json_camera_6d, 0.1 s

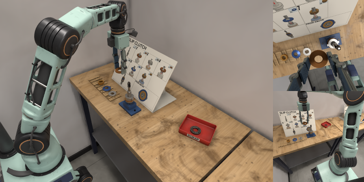R -83 -120 960, 0 79 62, 62 49 -62, 51. Base. Camera 722, 0 -79 -61
{"arm": {"position": [-0.083, -0.120, 0.960], "rotation": [0.787, -0.380, 0.485, 0.616, 0.487, -0.619], "gripper": 0.051}, "base": [0.000, 0.000, 0.000]}

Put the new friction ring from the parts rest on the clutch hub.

{"arm": {"position": [-0.060, -0.109, 0.934], "rotation": [0.788, -0.378, 0.486, 0.616, 0.483, -0.622], "gripper": 0.042}, "base": [0.000, 0.000, -0.001]}
